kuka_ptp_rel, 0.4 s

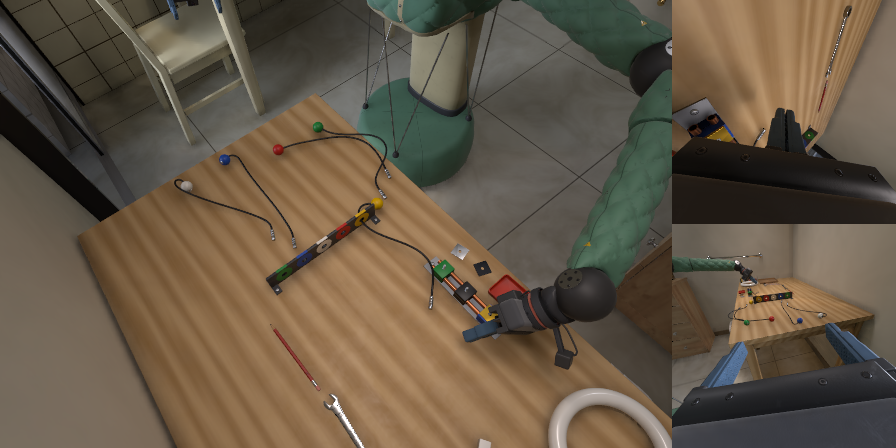R joints 33 68 -28 122 -52 36 -59, 680 -246 948, 35 92 -16, 93 -32 18, 110. L joints 85 81 -91 67 -47 55 32, 802 841 826, 63 -41 -66, 60 -30 75, 1. Torso joints 477. Camera 1079 892 1642, -27 -43 -86, -74 66 -10

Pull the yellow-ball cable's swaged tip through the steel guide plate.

R: PTP_REL {A1 0.08, A2 -0.04, A3 -0.06, A4 0.00, A5 -0.07, A6 0.01, A7 0.07}
L: PTP_REL {A1 3.95, A2 -0.39, A3 -1.45, A4 5.86, A5 -17.62, A6 4.57, A7 6.03}
L: GRIP(28.0)
